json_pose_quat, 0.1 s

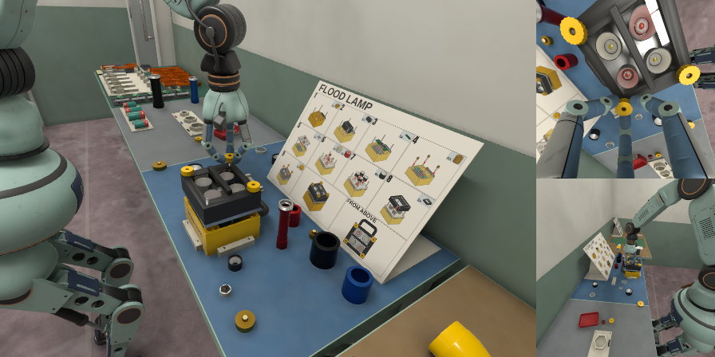R 363 -289 148, 4 0 -100, -49 87 -1, 19, tips 0 -19 146, 13 7 145, -17 9 146. Base. Camera 124 -820 459, 46 71 -53, 85 -52 5
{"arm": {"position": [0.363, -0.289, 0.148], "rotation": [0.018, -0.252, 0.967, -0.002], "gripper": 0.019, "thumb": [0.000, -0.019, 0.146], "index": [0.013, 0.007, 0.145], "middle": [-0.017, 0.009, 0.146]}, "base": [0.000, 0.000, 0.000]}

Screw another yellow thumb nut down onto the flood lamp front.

{"arm": {"position": [0.363, -0.288, 0.142], "gripper": 0.004, "thumb": [0.000, -0.006, 0.140], "index": [0.002, 0.000, 0.139], "middle": [-0.003, -0.002, 0.138]}}
